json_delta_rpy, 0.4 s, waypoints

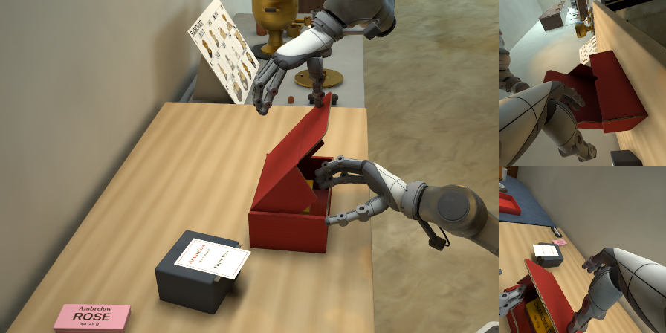R 656 2 1040, 11 6 -99, 88 47 12, 104, tips 9 -10 133, 25 113 135, 7 112 136, -12 113 131. L 578 122 903, 94 11 -33, -21 94 -28, 79, tips 11 -3 134, 25 -98 135, 6 -99 135, -11 -99 131. Base. Camera 563 984 1493, 16 -84 -51, -99 -16 -4

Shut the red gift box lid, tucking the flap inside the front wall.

{"right": {"position": {"x": 0.4, "y": 0.4, "z": -1.0}, "thumb": {"thumb_x": -0.1, "thumb_y": 0.3, "thumb_z": 0.2}, "index": {"index_x": -0.1, "index_y": -0.7, "index_z": 0.3}, "middle": {"middle_x": 0.0, "middle_y": -0.2, "middle_z": 0.0}, "ring": {"ring_x": 0.0, "ring_y": -0.7, "ring_z": 0.0}}, "left": {"position": {"x": -12.5, "y": 32.5, "z": 12.7}, "rotation": {"roll": -18.7, "pitch": 25.7, "yaw": -0.7}, "thumb": {"thumb_x": -0.4, "thumb_y": -0.4, "thumb_z": 0.0}, "index": {"index_x": 0.0, "index_y": -0.2, "index_z": 0.0}, "middle": {"middle_x": 0.0, "middle_y": -0.2, "middle_z": 0.0}, "ring": {"ring_x": 0.0, "ring_y": 0.3, "ring_z": 0.0}}, "base": {"forward": -0.1, "left": -0.1, "turn_left": 0.0}}
